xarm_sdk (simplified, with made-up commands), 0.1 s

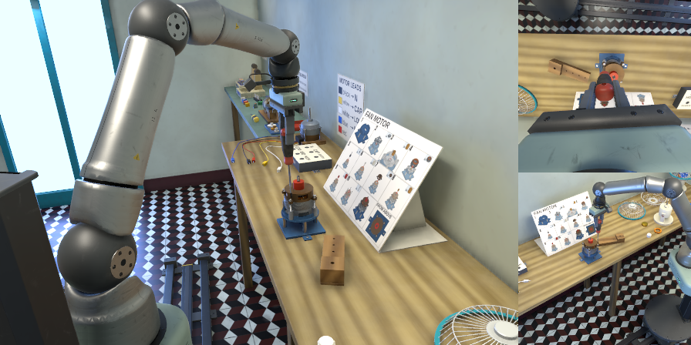R 567 -201 283, 0 0 -100, 85 52 0, 29. Base. Camera -439 -409 610, 89 25 -38, 25 -97 -7
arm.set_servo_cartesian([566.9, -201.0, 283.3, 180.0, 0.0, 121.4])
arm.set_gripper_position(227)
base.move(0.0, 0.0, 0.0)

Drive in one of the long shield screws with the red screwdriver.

arm.set_servo_cartesian([565.6, -200.6, 283.3, 180.0, 0.0, 148.9])
arm.set_gripper_position(160)
